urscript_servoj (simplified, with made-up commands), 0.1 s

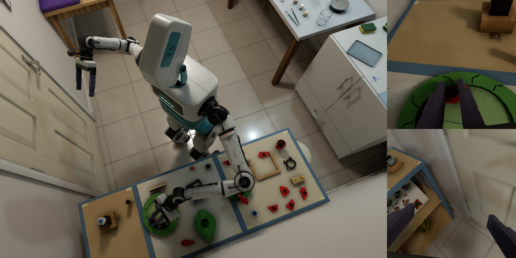R joints -27 54 68 125 -83 89 11, 368 -429 233, 68 34 -65, 12 -93 -36, 128. L joints 64 63 -80 104 44 -42 -134, 603 292 37, 69 -15 -71, -20 -98 1, 21. Torso joints 382. Base. Camera 458 495 1339, -26 -28 -92, -67 74 -3
right: servoj([-0.4796, 0.9363, 1.1955, 2.1875, -1.4435, 1.5528, 0.1903])
right: rq_move(0)
left: servoj([1.1096, 1.1083, -1.4018, 1.8219, 0.7739, -0.7398, -2.3431])
left: rq_move(213)
set_torso([0.382])
set_base([0.000, 0.000, 0.0000])

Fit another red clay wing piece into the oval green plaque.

left: servoj([1.1332, 1.1197, -1.3927, 1.8404, 0.8027, -0.7668, -2.3551])
set_base([0.000, 0.000, 0.0001])
